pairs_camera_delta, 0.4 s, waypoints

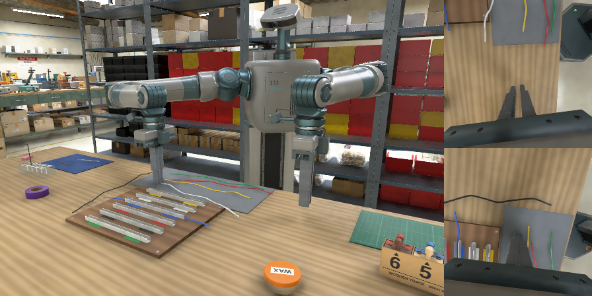R -202 99 979, 1 97 25, 53 -22 82, 0. L 202 126 754, 1 97 25, 43 -23 87, 13. Camera 350, -1 -97 -25

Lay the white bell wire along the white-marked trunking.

R: position x=+59 y=-6 z=-40 rotation rx=-0.3 ry=-21.2 rz=-5.5 grip=+1 | L: position x=+1 y=+2 z=+0
